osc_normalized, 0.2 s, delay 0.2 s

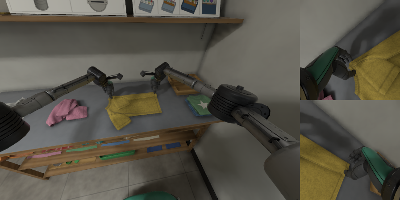R 720 -137 845, -7 0 -100, 100 3 -7, 36, tips 15 21 125, 21 72 125, 4 72 125, -12 72 122, -27 75 109. L 702 155 842, -7 0 -100, -100 -4 7, 36, tips 15 -22 124, 21 -72 126, 4 -73 125, -13 -72 122, -27 -74 109. Base. Head -9 34. Camera 151 -13 1282, 72 -12 -68, -15 -99 2

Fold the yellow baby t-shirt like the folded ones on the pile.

[-0.019, -0.012, 0.071, -0.003, -0.017, 0.000, 0.26, 0.000, 0.000, 0.000, 0.000, 0.000, 0.000, 0.000, 0.000, 0.000, 0.000, 0.000, 0.000, 0.000, 0.000, 0.000, -0.015, 0.001, 0.075, 0.012, -0.022, 0.000, 0.26, 0.000, 0.000, 0.000, 0.000, 0.000, 0.000, 0.000, 0.000, 0.000, 0.000, 0.000, 0.000, 0.000, 0.000, 0.000, 0.000, 0.000, 0.000, 0.000, 0.000]
